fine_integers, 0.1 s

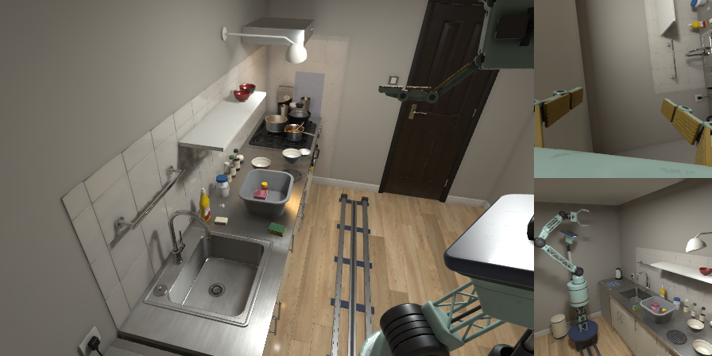R 259 -106 1182, 97 -21 -14, -8 25 -96, 176. Base. Camera 327 574 1282, 19 -81 -55, -97 -24 2
25911,-10639,118190,-9884,15642,-11328,17592,0,0,0

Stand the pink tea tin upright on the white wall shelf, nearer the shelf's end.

23904,-12211,117990,-9020,16098,-10408,17598,1,-5,-1
